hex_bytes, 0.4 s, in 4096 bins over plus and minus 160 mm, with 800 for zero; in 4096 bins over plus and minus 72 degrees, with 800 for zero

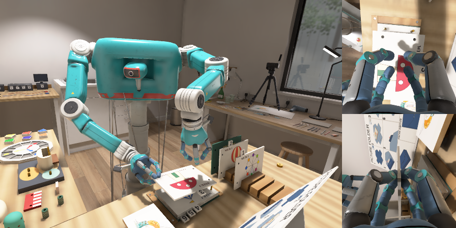R -32 389 545, 66 3 -75, 46 77 44, 4, tips 0 -8 122, 9 0 122, 0 9 122, -8 0 122. L 103 322 575, 20 96 18, 98 -19 -7, 26, tips 0 20 123, 19 0 123, 0 -20 123, -20 0 123. Base. Camera 477, 1 29 96, 100 -5 0

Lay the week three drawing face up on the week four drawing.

77D8C680A7F88067E9FFF80080080080780D7FC8008008007FA80D806800800800800800800CAD800800800800800800800800800800800800800800800
